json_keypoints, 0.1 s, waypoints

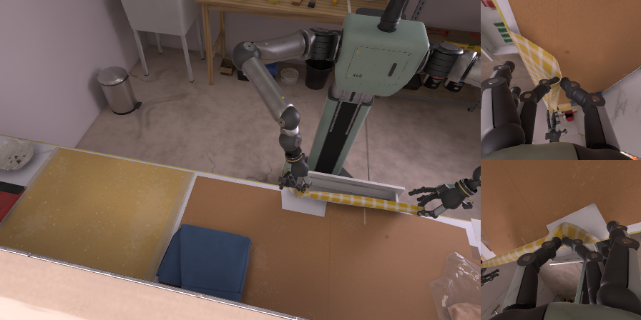R 575 -197 997, 18 33 -93, -36 -85 -37, 0, tips 0 -8 146, 23 78 145, 0 9 148, -23 78 145. L 572 242 1000, 19 -49 -85, 98 1 21, 0, tips 0 7 145, 23 -78 145, 0 -9 148, -23 -77 145. Base. Camera 1230 -285 1979, -59 -14 -79, -23 97 1
{"right": {"points": [554.3, -236.2, 1108.1, 579.0, -188.0, 1000.6, 571.7, -205.1, 993.1], "thumb": [0.0, -7.7, 146.4], "index": [23.0, 77.6, 145.5], "middle": [0.0, 8.9, 147.9], "ring": [-23.0, 77.6, 145.4]}, "left": {"points": [548.8, 300.7, 1102.1, 581.9, 242.6, 1001.9, 562.3, 242.3, 997.6], "thumb": [0.0, 6.9, 145.1], "index": [23.0, -77.6, 145.0], "middle": [0.0, -8.6, 148.2], "ring": [-23.0, -77.2, 144.8]}, "base": [0.0, 0.0, 0.000]}

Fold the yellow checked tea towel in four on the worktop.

{"right": {"points": [590.1, -236.6, 1103.8, 614.3, -187.5, 996.6, 607.1, -204.6, 989.0], "thumb": [0.0, 7.5, 139.3], "index": [23.0, 76.5, 145.8], "middle": [0.0, -12.2, 137.8], "ring": [-23.0, 76.1, 145.7]}, "left": {"points": [585.7, 303.0, 1096.6, 617.3, 243.5, 996.8, 597.7, 243.2, 992.8], "thumb": [0.0, -5.4, 139.1], "index": [23.0, -78.0, 145.6], "middle": [0.0, 13.5, 137.2], "ring": [-23.0, -77.3, 144.8]}, "base": [-0.2, 0.3, 0.000]}
